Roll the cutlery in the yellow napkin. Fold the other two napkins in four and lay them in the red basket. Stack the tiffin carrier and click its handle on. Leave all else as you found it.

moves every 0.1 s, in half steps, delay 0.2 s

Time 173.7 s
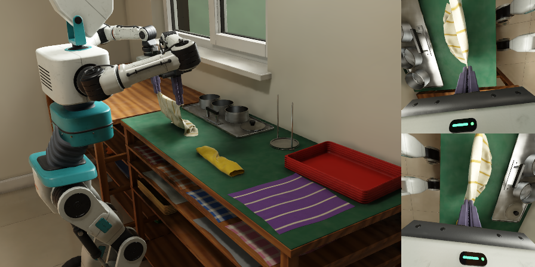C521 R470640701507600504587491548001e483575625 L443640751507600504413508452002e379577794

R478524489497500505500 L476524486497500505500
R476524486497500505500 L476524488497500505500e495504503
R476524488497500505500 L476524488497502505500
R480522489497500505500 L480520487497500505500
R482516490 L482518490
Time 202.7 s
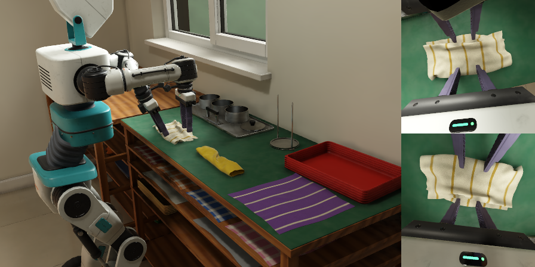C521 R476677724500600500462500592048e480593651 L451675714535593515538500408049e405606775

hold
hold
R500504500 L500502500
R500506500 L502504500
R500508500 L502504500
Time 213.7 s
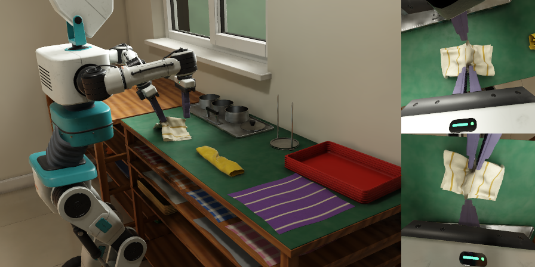C521 R476662724500600500462500592000e480586649 L451661714534593515539500408008e406599776

R509504504
R509508504500500500537
R506512501
R502514498500500500512
R502516498
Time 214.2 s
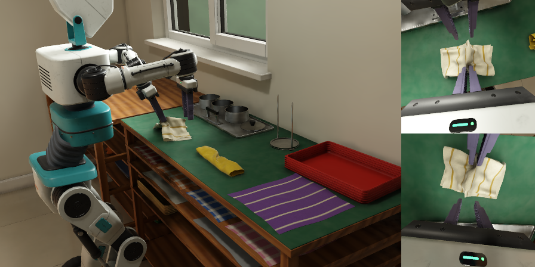C521 R478663725500600500462500592039e480587650 L451661714534593515539500408008e406599776

R502516498500500500504
R500514498
R500508500
R500504500
hold
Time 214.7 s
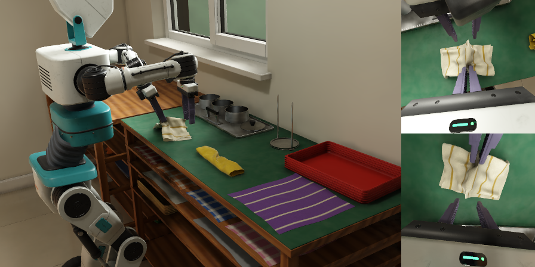C521 R479667725500600500462500592055e480589650 L451661714534593515539500408008e406599776

hold
hold
L500494500
L500488500
L500482498
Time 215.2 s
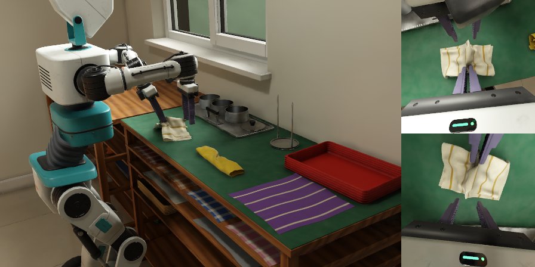C521 R479668725500600500462500592055e480589650 L451661714534593515539500408008e406599776

L500478498
L500476498
L500476498
L502476500
L502480500
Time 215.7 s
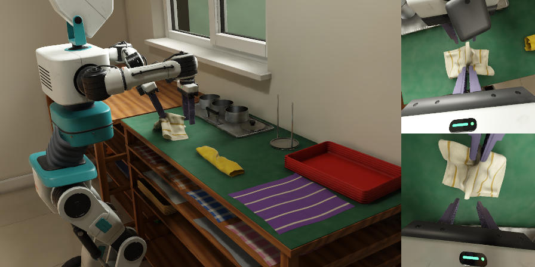C521 R479668725500600500462500592055e480589650 L451655714534593515539500408008e406597776

L500486500
L500490498
hold
hold
hold
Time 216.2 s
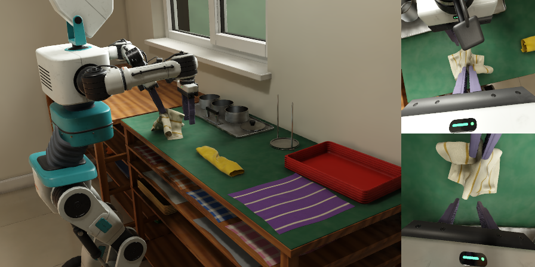C521 R479668725500600500462500592055e480589650 L452651713534593515539500408008e406595775

hold
R509494496500504502500 L499490504497496503500
R519486488499510504503 L498478508497490505500
R527478481499518504500 L497464514496486509500e495462505
R533472479499524506504 L495456513493482513500e493448505
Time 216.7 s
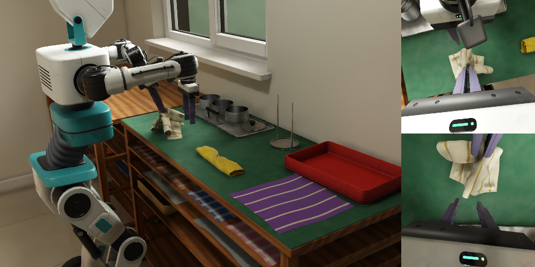C521 R480667724499600500464500593055e480589650 L451649714533593514541500409008e406594775

R534470475499526506500 L495454515491478514500e490456506
R532472474498526508500 L494456517491478514500e491464504
R526476475496526507500 L495462515491478514500e491470504
R517480479498526508506 L495470515491476514500e491474504
R511482480500524510500 L496476516489476512500e490484506
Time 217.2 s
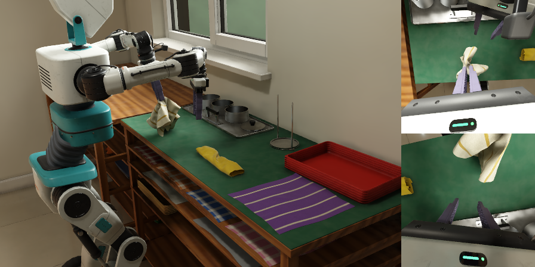C521 R489659717493600499486500599059e482587644 L450637718518598512557499418008e404584776

R509484479502522511504 L498480516488476508500e487496513
R506486481504522511500 L498484516488476508500e487498513
R504486482503520513504 L499484514486478507500
R502488482501520513500 L499484514486476507500
R502488482501520513504 L499486514488476510500
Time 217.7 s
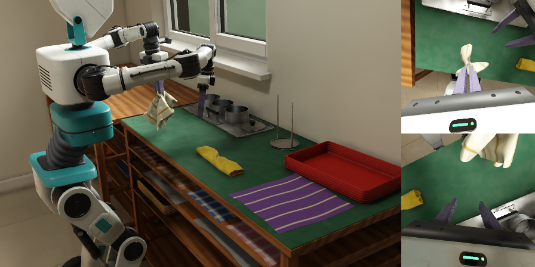C521 R491654712483599504509498600073e483586638 L449632722507600503575497434008e401580779

R500488482504520511500 L501488515488476510500
R500488484504522511504 L501488515488476508500
R497490485503522513500 L501490515488478508500
R497490487503520513505 L501490515486476507500
R496490489503520513500 L499492512486476507500
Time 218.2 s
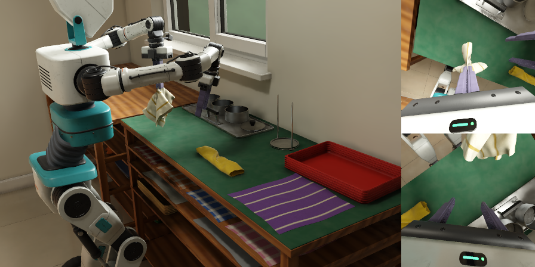C521 R491651707473596511529497596081e485587630 L449628726500600492588496453002e398581782

R494490490501520513504 L499492512488476508500
R492490492501520513500 L501492513488476510500
R491490494504522511504 L500494510486476509500
R491490496506522512500 L500496510487476505500
R488490497508520510504 L502496511487476501500
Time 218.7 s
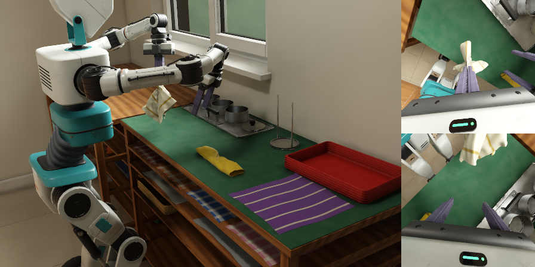C521 R490648704465592519547500588094e485588623 L449625730495597478597499475002e395583786

R486490497510518510500 L504496511486476499500
R484488496510518510505 L502496509486476497500
R482488496510520510500 L502496509486476497500
R479490495510520510504 L502496509486474499500
R479490493510520508500 L502496509486474499500
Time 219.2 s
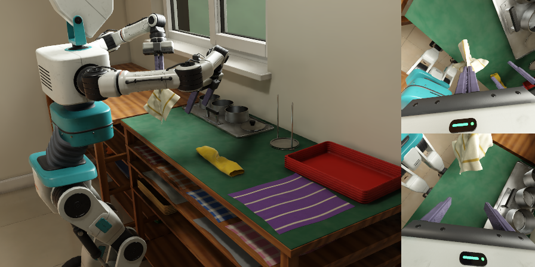C521 R486645704462586533563498577103e485590612 L450624733502594465600497498002e388586791

R477490493510520508505e489502450 L502498509488476499500
R475490494510518510500e488502454 L502496509488476499500
R473490494510518510504e486506454 L504496509486474497500
R471490493510520510500e484506453 L504498509486474497500
R471490493508520510503 L502498509486476499500
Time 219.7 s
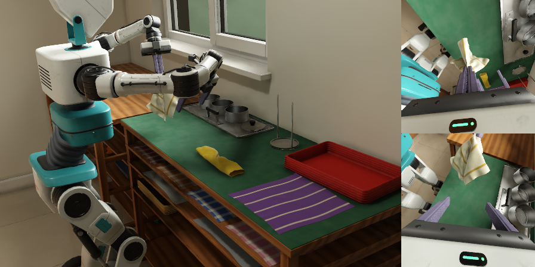C521 R480643702462579549577498564116e482591599 L450623735513589455597497523002e380590796

R473492492508516508500 L501496506488480499500
R479494495506514508500 L501498506490482498500
R484496496505510505500 L501498504492486498500
R488498497503506503500 L501500504496492499500
L502500502498496500500
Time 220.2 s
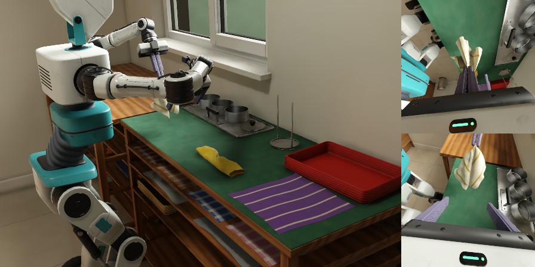C521 R473640700466572560587500550119e478593587 L451623737524583449591499543002e371593799

R498500500502500502500
L500500500
hold
hold
hold
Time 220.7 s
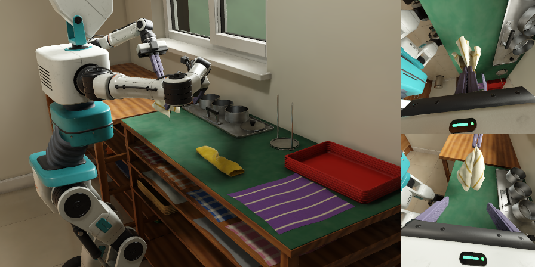C521 R471640700466570562588500548119e477593585 L451622737526582449589500545002e369594800

hold
hold
hold
hold
hold
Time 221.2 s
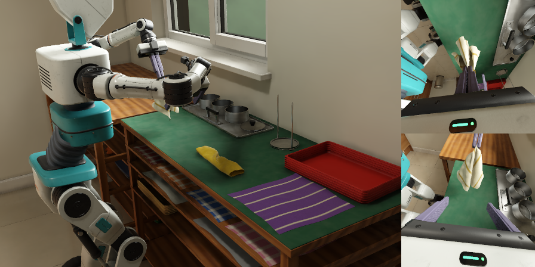C521 R471640700466570562588500548119e477593585 L451623737526582449589500545002e369594800

hold
hold
hold
hold
hold
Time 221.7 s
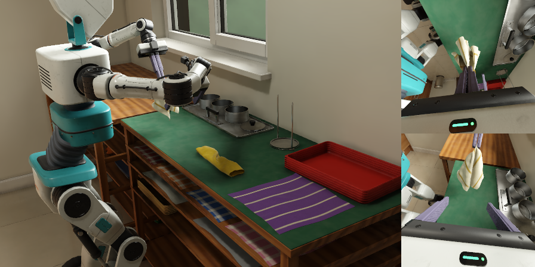C521 R471640700466570562588500548119e477593585 L451623737526582449589500545002e369594800

hold
hold
hold
hold
hold
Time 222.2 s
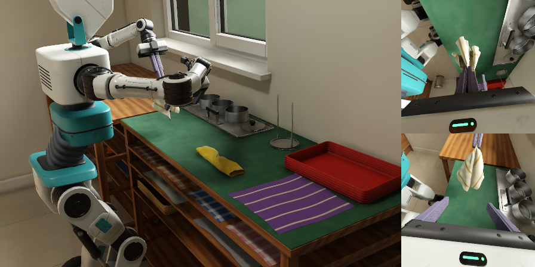C521 R471640700466570562588500548119e477593585 L451623737526582449589500545002e369594800

hold
hold
hold
hold
hold
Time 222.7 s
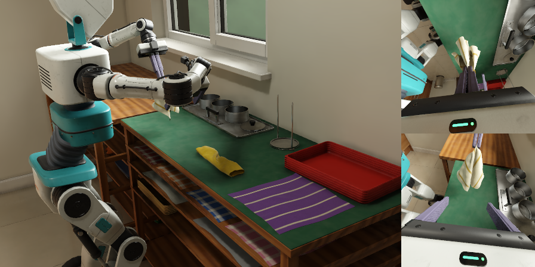C521 R471640700466570562588500548119e477593585 L451623737526582449589500545002e369594800

hold
hold
hold
hold
L500500500502506500500
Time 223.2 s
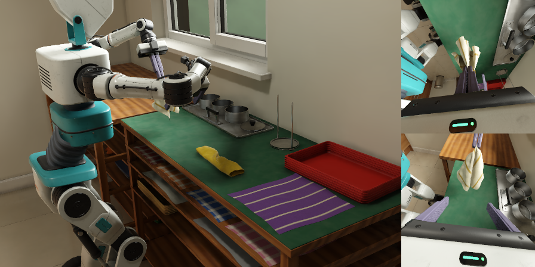C521 R471640700466570562588500548119e477593585 L451623737526582449589500545002e369594800

R500498500500500500496 L500498498504512501500
R500498500502500500500 L503496497508516502500
R500498502502500500492 L502496498510520500500
R500498500502500500500 L500496498510524500500
R500496502504500501489 L500494498510526502500
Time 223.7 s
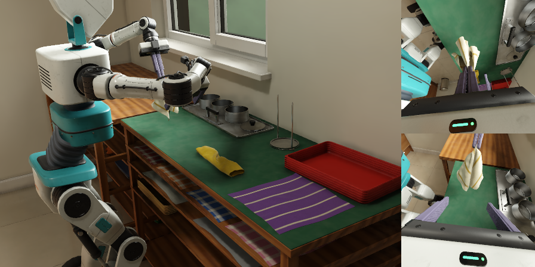C521 R471640700465570563588500548119e476593585 L451622737520584450593499536002e372593799

R500496502 L501494496512526503500e532480485
R500496500503500503496 L501496496512526501500
R500496502 L500496498510526500500
R500498502502500500496 L502496500510526500500
R500496502502500500500 L500496500512526501500
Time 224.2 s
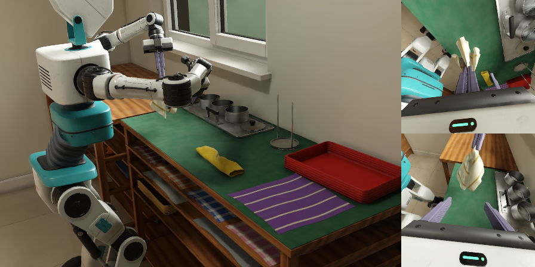C521 R471639700465568564588500548102e476594584 L452621736508589455599497511002e381589795

R500496502503500503496 L500496498512526501500
L500494498510526500500
R500498500502500500496 L500496500510526502500
R498496502504500501500 L500496500512526503500
R498496502504500501496 L500496498512526501500e519472480
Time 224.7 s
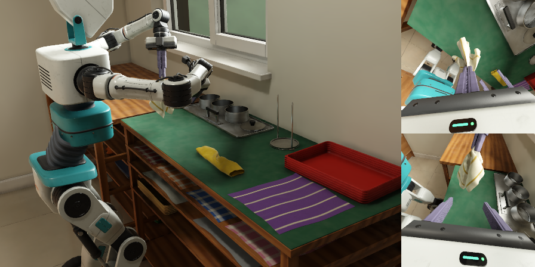C521 R471638701464566566588500548090e476595584 L452619736497593464599498486002e390585790

R500496502503500503500 L500496498511526496500e509466486
R500496502503500503496 L500496500508526494500e502468490
R500496502 L502498500508526494500
R497496503504500501497 L502498500508526494500e504478491
R497496503505500503500 L500496498508526494500
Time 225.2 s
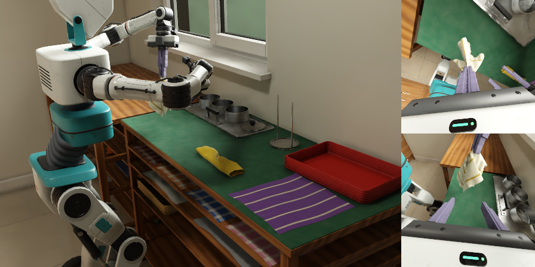C521 R471637701463563568588500548082e475595583 L452619736491596475592499461002e394578785

R498496502505500503496 L500496498508526494500
R499496504 L502496498508526494500e502482490
R499496504504500501496 L502496500508526494500e498472491
R497496503503500503500 L500496498508526492500
R497496503503500503496 L500498498508526492500
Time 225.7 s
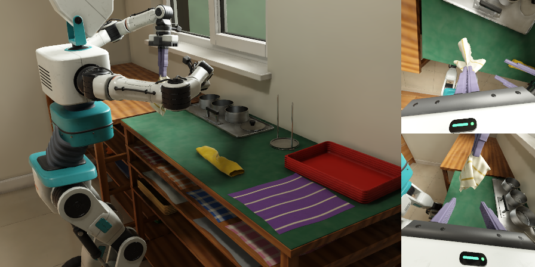C521 R470636702462560570588500548071e475596583 L452618736492598484579497439002e395573782

R499496506503500503500 L500498500510526494500
R499496506503500503496 L500498500510526494500
R497496503506500501500 L500498498508526494500
R497494503506500501500 L500498498508526494500e495482495
R497496503 L500498498507524495500
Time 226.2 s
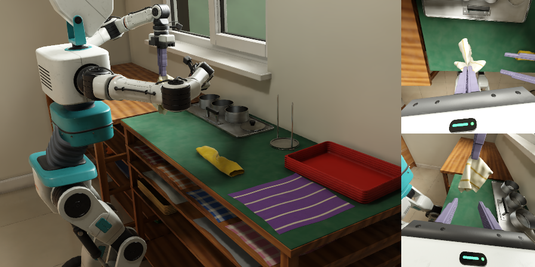C521 R470635704460556572588500548063e475597583 L452617735496600494561498421002e396570781

R497496503502500502497 L498496498505520495500
L500498500503514497500
R500498502502500500500 L500498500502508498500
hold
hold
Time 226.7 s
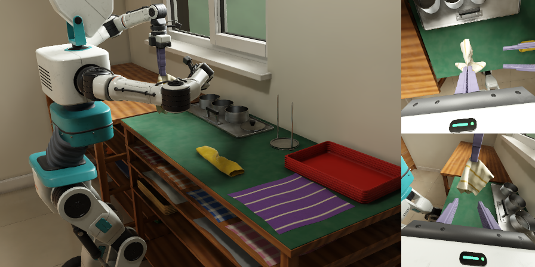C521 R469634704459554574588500548060e475598582 L452616735500600500546500411002e395568780

hold
hold
hold
hold
hold
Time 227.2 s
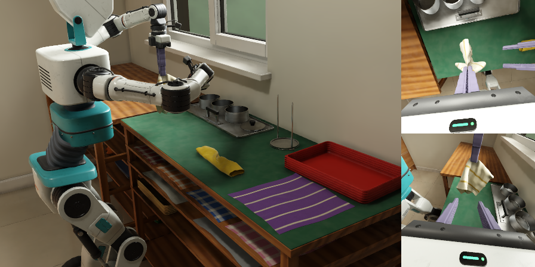C521 R469634704459553574588500548060e475598582 L452616735500600500545500411002e395567780

L500500500500502498500
R502500502500498500500 L500500500500506500500
R501500504500496500500 L498500500500510502500
R501500506500492500500 L497502497501514506500e501490494
R502500509500490500497 L497502497501518506500e500478490
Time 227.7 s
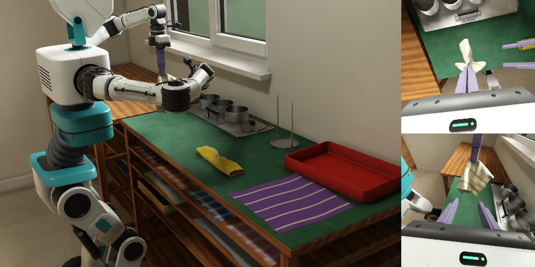C521 R469634705459553574587499549060e475598583 L452616735500600500542500409002e395568780

R504500511498490500500 L497500497501522506500
R504500511498488500500 L496500499498522508500
R504500509500488498500 L496500499498522508500e505490489
R502500509500488498500 L497500497501524506500e501480486
R502498509498488500500 L497498497501524506500
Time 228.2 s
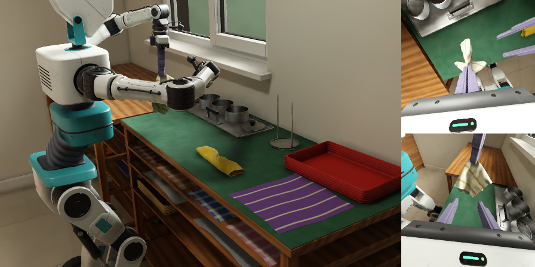C521 R470634707451554569582500558057e478598589 L451617734493600500525502403002e396565778

R504498511498488500500 L495500497501522506500e505490489
R504500511498488500500 L496502499501522506500
R504500509500488498497 L497498497501524506500e505488487
R504500509500488498500 L497500497500524508500
R504500509498488500500 L496500499500522508500e505486485
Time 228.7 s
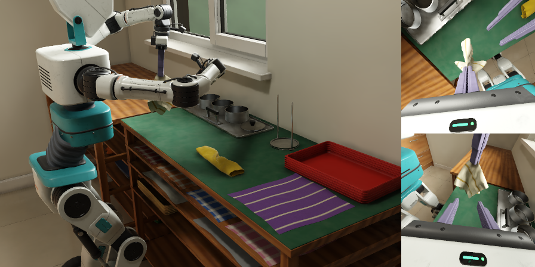C521 R471633710444555562574500567054e481599597 L450617734487599503502503400002e398562774

R504500511498488500500 L496500499498522508500e502480484
R504500511498488500500 L496498499499522506500e502480484
R504500509500488500500 L496500499501522506500
R504500509500490498497 L496500499501524506500e508490483
R504500509498490498500 L497500497501524506500
